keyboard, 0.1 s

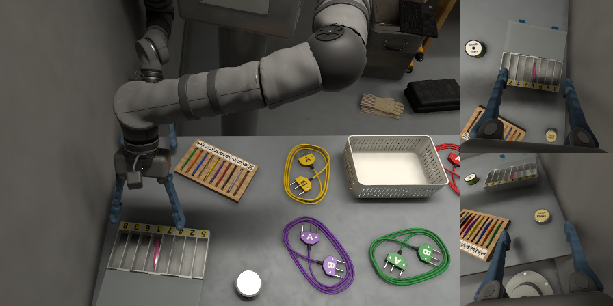R -223 783 563, -4 59 -80, -100 1 6, 124. L -172 684 295, -5 88 -47, -99 0 10, 124. Camera 818, 0 83 56, 100 0 0

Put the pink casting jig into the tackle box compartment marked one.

esc
